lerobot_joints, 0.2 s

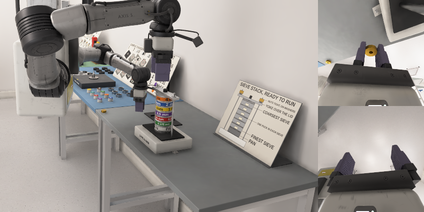R joints -1 122 18 100 125 -98 18, 386 -470 483, 0 0 -100, 0 -100 0, 94. L joints 74 69 -88 125 77 -82 43, 399 320 121, 0 0 -100, -25 -97 0, 27. Torso joints 350. Base. Camera 245 -1536 721, 13 95 -30, 99 -12 5
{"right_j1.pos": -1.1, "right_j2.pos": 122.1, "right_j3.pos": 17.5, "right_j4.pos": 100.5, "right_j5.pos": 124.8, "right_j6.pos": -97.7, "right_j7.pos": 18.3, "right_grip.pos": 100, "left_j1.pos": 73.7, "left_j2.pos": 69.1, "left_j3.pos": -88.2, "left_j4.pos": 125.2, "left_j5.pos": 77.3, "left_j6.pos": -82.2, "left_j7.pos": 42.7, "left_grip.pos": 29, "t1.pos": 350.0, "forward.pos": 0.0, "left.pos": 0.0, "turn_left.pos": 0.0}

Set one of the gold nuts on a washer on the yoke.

{"right_j1.pos": -1.1, "right_j2.pos": 122.1, "right_j3.pos": 17.5, "right_j4.pos": 100.5, "right_j5.pos": 124.8, "right_j6.pos": -97.8, "right_j7.pos": 18.3, "right_grip.pos": 100, "left_j1.pos": 80.5, "left_j2.pos": 69.6, "left_j3.pos": -86.2, "left_j4.pos": 125.7, "left_j5.pos": 84.2, "left_j6.pos": -87.9, "left_j7.pos": 46.4, "left_grip.pos": 18, "t1.pos": 349.8, "forward.pos": 0.0, "left.pos": 0.0, "turn_left.pos": 0.0}
